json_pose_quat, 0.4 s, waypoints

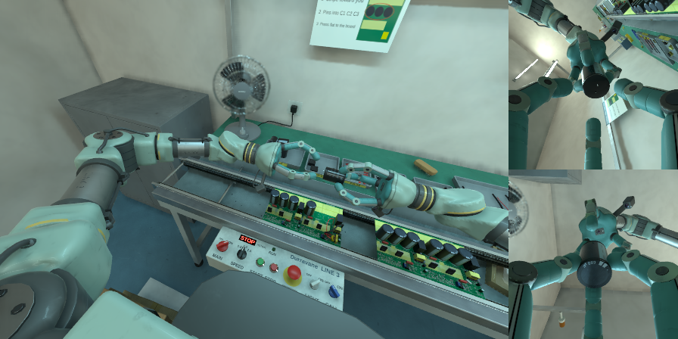R 512 -14 328, 3 100 -4, -88 5 47, 28, tips 0 -22 146, 21 12 146, -17 10 146. L 509 67 328, 4 -100 -3, 26 4 -97, 49, tips 0 33 146, 28 -16 147, -28 -16 146. Base. Head 22 42. Camera 104 74 671, 68 26 -68, 38 -93 3
{"right": {"position": [0.512, -0.014, 0.328], "rotation": [0.366, -0.361, 0.624, 0.588], "gripper": 0.028, "thumb": [0.000, -0.022, 0.146], "index": [0.021, 0.012, 0.146], "middle": [-0.017, 0.010, 0.146]}, "left": {"position": [0.509, 0.067, 0.328], "rotation": [0.105, 0.079, 0.714, -0.687], "gripper": 0.049, "thumb": [0.000, 0.033, 0.146], "index": [0.028, -0.016, 0.147], "middle": [-0.028, -0.016, 0.146]}, "base": [0.000, 0.000, 0.000], "head": [0.385, 0.734]}

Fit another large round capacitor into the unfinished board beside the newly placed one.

{"right": {"position": [0.515, -0.013, 0.322], "rotation": [0.332, -0.357, 0.659, 0.572], "gripper": 0.013, "thumb": [0.000, -0.002, 0.136], "index": [-0.006, -0.004, 0.129], "middle": [0.008, -0.002, 0.131]}, "left": {"position": [0.512, 0.070, 0.323], "rotation": [0.111, 0.100, 0.726, -0.671], "gripper": 0.046, "thumb": [0.000, 0.030, 0.146], "index": [0.025, -0.014, 0.147], "middle": [-0.026, -0.015, 0.146]}, "head": [0.384, 0.734]}
